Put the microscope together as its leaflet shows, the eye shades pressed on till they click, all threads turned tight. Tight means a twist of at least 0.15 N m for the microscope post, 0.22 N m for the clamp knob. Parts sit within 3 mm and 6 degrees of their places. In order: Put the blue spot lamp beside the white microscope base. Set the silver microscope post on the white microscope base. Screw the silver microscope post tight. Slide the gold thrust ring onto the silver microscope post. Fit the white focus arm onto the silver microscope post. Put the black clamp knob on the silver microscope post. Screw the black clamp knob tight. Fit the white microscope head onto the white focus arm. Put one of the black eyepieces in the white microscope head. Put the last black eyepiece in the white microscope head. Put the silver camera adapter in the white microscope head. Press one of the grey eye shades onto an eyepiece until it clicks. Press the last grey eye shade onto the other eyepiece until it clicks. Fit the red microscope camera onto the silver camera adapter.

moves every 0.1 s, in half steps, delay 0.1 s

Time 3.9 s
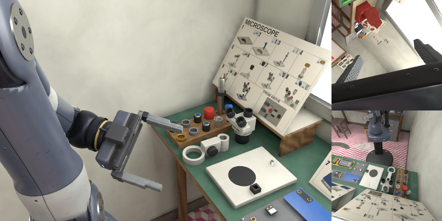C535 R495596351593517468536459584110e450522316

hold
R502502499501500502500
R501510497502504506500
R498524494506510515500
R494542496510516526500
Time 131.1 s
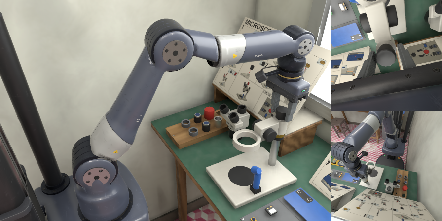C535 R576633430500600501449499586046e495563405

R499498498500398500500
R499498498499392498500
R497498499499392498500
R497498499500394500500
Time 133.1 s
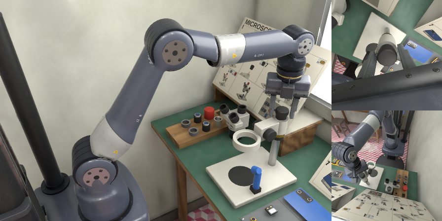C535 R576633430501600501598500480046e495563405

R498500501500392500500
R497498499500394500500
R497498499500394500500
R499498498499392498500
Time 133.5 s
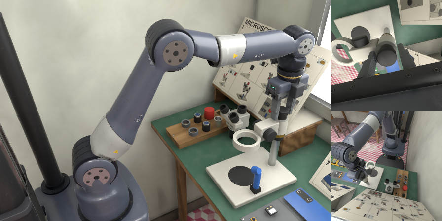C535 R576633430500600501582499557046e495563405

R499498498499394498500
R497498499500398500500
R497500499500430500500
R500500500500472500500
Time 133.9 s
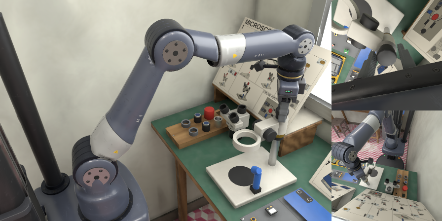C535 R576633430500600501520499598046e495563405

hold
hold
R497498499502500499460
R497498499502500499460
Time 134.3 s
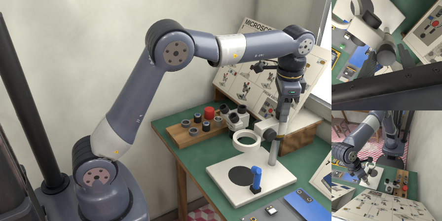C535 R576633430500600501514499599046e496563405

R499498498500500500460
R498498501500500500490
R498498501500504500490
R498498501500538500490
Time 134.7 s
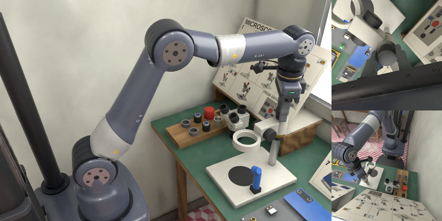C535 R576633430500600501514499599036e495563405

R498498501500580500500
R498498501500600500500
R498498501500606500500
R498498501500608500500
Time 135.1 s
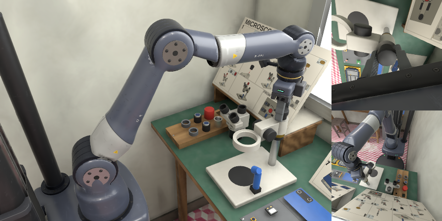C535 R576633430501600501566499575036e495563405

R498498501500606500500
R498498501501582502500
R498498501501554502500
R498498501500542500500
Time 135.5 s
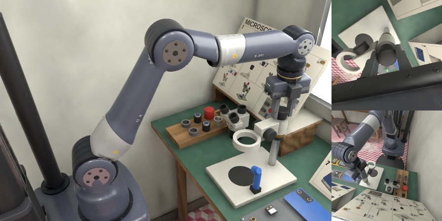C535 R576633430501600501599499517036e495563405

R498498501500538500500
R498498501501536502500
R498498501501536502500
R498498501500536500500
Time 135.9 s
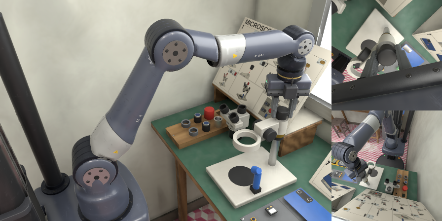C535 R576633430501600501599499489036e495563405

R498498501500536500500
R498498501503536501500
R498498501503536501500
R498498501500536500500
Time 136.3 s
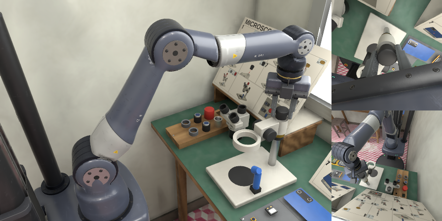C535 R576633430501600501593500463036e495563405

R498498501501536502500
R498498501501558502500
R498498501502588499500
R498498501502604499500
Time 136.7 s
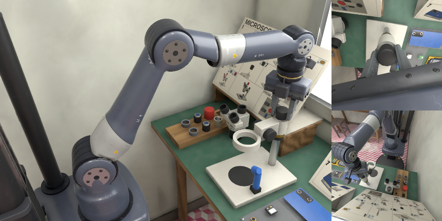C535 R576634430501600500572500430036e495563405

R498498501503608501500
R498498501503608501500
R498498501503606501500
R498498501503606501500
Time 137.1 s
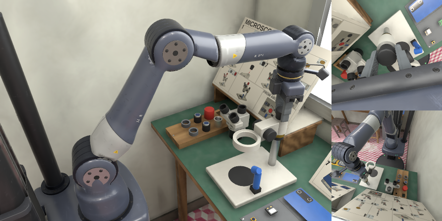C535 R576634429501600500499500400036e495563405

R498498501502608499500
R498498501502606499500
R498498501502606499500
R498498501502606499500
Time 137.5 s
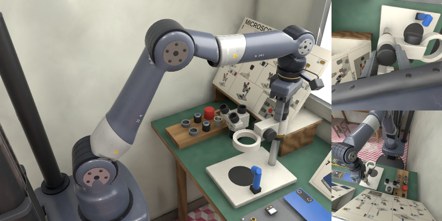C535 R576634429500600500427500432036e495563405

R498498501502606499500
R498498501502608499500
R498498501502606499500
R498498501502606499500
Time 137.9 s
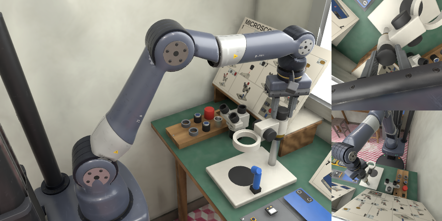C535 R576634430500600501400500506036e496563405

R498498501500606500500
R498498501500606500500
R498498501500604500500
R498498501500572500500
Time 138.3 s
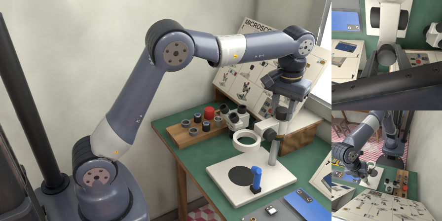C535 R576634430500600501434499576036e496563405

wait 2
R498498501500500500500
hold
R498498501499500498510
hold
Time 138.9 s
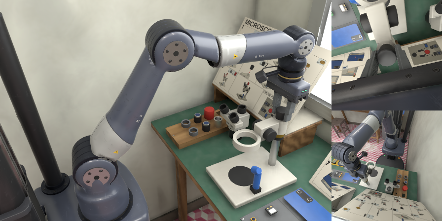C535 R576634430500600501453499588036e496563405

hold
hold
R499498498500496500500
R499498498500464500500
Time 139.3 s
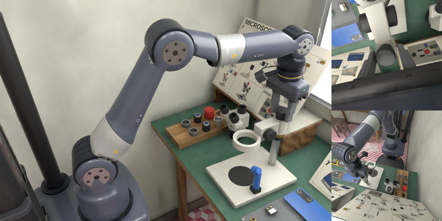C535 R576634430501600501453500588046e495563405

R499500498500422500500
R497500499500398500500
R497498499500392500500
R499498498500394500500
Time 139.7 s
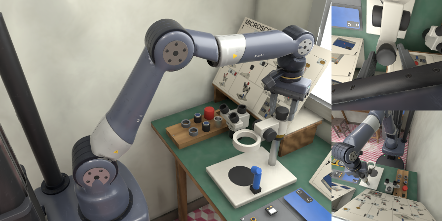C535 R576634430501600501417500555046e495563405

R499498498500396500500
R497498499500394500500
R497498499500392500500
R499498498500394500500
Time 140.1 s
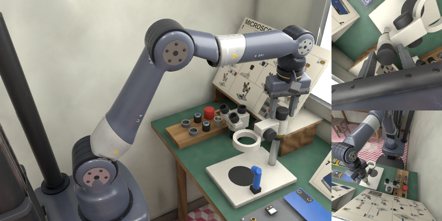C535 R576634430501600501402501478046e495563405

R499500498500394500500
R497500499500394500500
R497498499500394500500
R499498498500394500500
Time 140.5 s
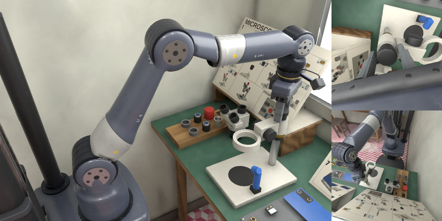C535 R576634430501600501448501414046e495563405

R499498498500392500500
R497498499500392500500
R497498499500394500500
R499498498500394500500
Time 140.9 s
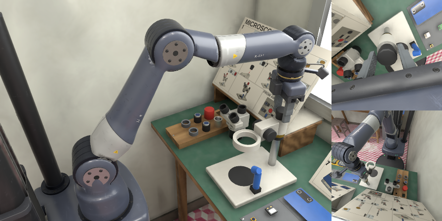C535 R576634430500600501527501404046e495563405

R499500498500392500500
R497500499500394500500
R497498499499394498500
R500498500499394498500
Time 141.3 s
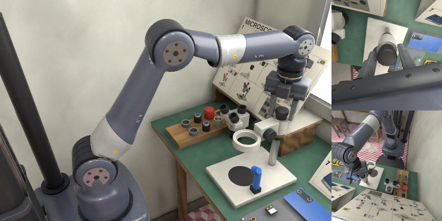C535 R576634430500600501588500453046e495563405

R500498500500394500500
R497498499500394500500
R497498499500394500500
R499498498500394500500
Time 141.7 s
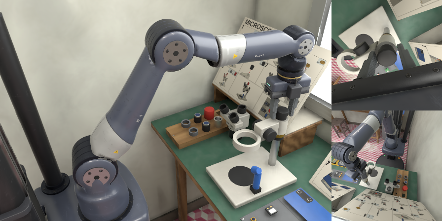C535 R576634430500600501595499531046e495563405

R499500498500394500500
R497500499500394500500
R497498499500396500500
R499498498502430499500
